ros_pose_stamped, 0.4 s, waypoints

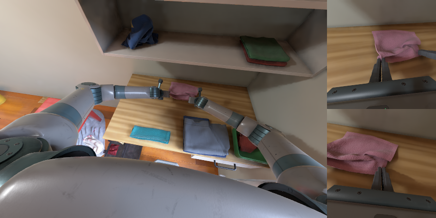R 734 -145 819, 67 7 -74, 6 -100 -4, 4. L 719 81 855, 61 -28 -74, -16 -96 24, 4. Base. Head 10 58. Camera 123 12 1583, 52 9 -85, 17 -98 0
right_pose: {position: {x: 0.7344, y: -0.1449, z: 0.8192}, orientation: {x: -0.932, y: -0.022, z: -0.361, w: 0.031}}
right_gripper: {position: 0.0038}
left_pose: {position: {x: 0.7189, y: 0.0811, z: 0.8547}, orientation: {x: 0.932, y: -0.033, z: 0.334, w: 0.141}}
left_gripper: {position: 0.0041}
base: {forward: 0.0000, left: 0.0000, turn_left: 0.000}
head: {pan: 0.174, tilt: 1.013}

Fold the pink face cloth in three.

right_pose: {position: {x: 0.7230, y: -0.1313, z: 0.8396}, orientation: {x: -0.942, y: 0.034, z: -0.326, w: 0.064}}
right_gripper: {position: 0.0028}
left_pose: {position: {x: 0.7120, y: 0.0953, z: 0.8699}, orientation: {x: 0.938, y: 0.027, z: 0.301, w: 0.171}}
left_gripper: {position: 0.0058}
base: {forward: -0.0006, left: 0.0000, turn_left: 0.000}
